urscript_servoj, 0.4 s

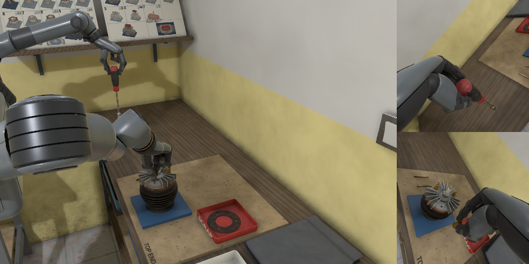R joints 119 83 -125 143 57 -34 63, 464 -90 225, -1 0 -100, 81 59 0, 0, tips 16 37 123, 24 57 125, 6 45 65, -13 42 57. L joints 111 118 -94 111 113 -67 -6, 498 447 399, 0 1 -100, -94 34 0, 20, tips 16 -28 124, 25 -67 125, 6 -60 123, -14 -43 57. Torso joints 721. Base. Camera 223 -862 738, 40 81 -43, 89 -45 -2
servoj([2.0703, 1.4423, -2.1808, 2.4990, 1.0012, -0.5948, 1.1057]) # right
rq_move(255) # right
set_thumb([0.016, 0.037, 0.123]) # right
set_index([0.024, 0.057, 0.125]) # right
set_middle([0.006, 0.045, 0.065]) # right
set_ring([-0.013, 0.042, 0.057]) # right
servoj([1.9454, 2.0635, -1.6381, 1.9294, 1.9709, -1.1722, -0.0970]) # left
rq_move(203) # left
set_thumb([0.016, -0.028, 0.124]) # left
set_index([0.025, -0.067, 0.125]) # left
set_middle([0.006, -0.060, 0.123]) # left
set_ring([-0.014, -0.043, 0.057]) # left
set_torso([0.721])
set_base([0.000, 0.000, 0.0000])

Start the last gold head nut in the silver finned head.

servoj([1.9855, 1.1256, -2.0547, 2.3637, 0.8772, -0.7621, 1.5624]) # right
rq_move(254) # right
set_thumb([0.017, 0.042, 0.121]) # right
set_index([0.023, 0.051, 0.122]) # right
servoj([1.9473, 2.0655, -1.6348, 1.9355, 1.9689, -1.1750, -0.0910]) # left
rq_move(242) # left
set_thumb([0.019, -0.042, 0.120]) # left
set_index([0.024, -0.055, 0.121]) # left
set_middle([0.005, -0.059, 0.122]) # left
set_base([0.000, 0.000, 0.0005])
